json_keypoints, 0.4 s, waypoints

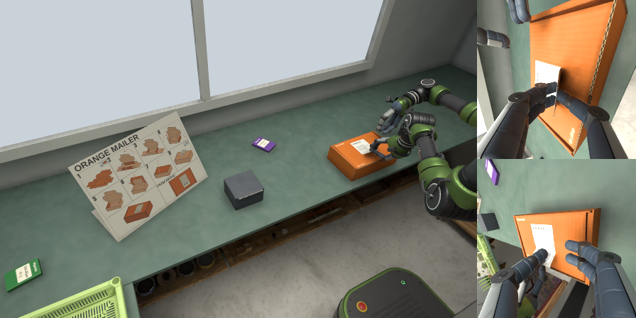R 573 -107 936, 0 58 -82, 1 -82 -58, 26, tips 0 -22 145, 12 21 146, -12 21 146. L 505 -18 900, 71 1 -71, -71 -1 -71, 0, tips 0 6 144, 12 -5 146, -12 -5 145. Base. Camera -58 877 1685, 66 -31 -68, -43 -90 0
{"right": {"points": [573.4, -175.9, 1034.3, 572.7, -87.8, 949.7, 573.0, -125.4, 923.1], "thumb": [0.0, -22.3, 145.3], "index": [11.5, 21.2, 146.2], "middle": [-11.5, 20.6, 146.1]}, "left": {"points": [420.4, -18.3, 985.4, 497.9, -17.7, 893.3, 512.1, -17.5, 907.4], "thumb": [0.0, 5.9, 143.9], "index": [11.5, -4.7, 146.3], "middle": [-11.5, -5.4, 145.5]}, "base": [0.0, 0.0, 0.000]}

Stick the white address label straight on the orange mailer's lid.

{"right": {"points": [560.1, -60.9, 1019.4, 560.3, 16.7, 925.0, 560.4, -24.4, 902.7], "thumb": [0.0, -22.5, 145.3], "index": [11.5, 21.6, 146.3], "middle": [-11.5, 21.0, 146.2]}, "left": {"points": [420.6, -18.2, 984.9, 497.9, -17.6, 892.5, 512.1, -17.5, 906.6], "thumb": [0.0, -18.2, 128.8], "index": [11.5, 20.3, 131.3], "middle": [-11.5, 14.8, 134.3]}, "base": [0.1, 0.1, 0.000]}
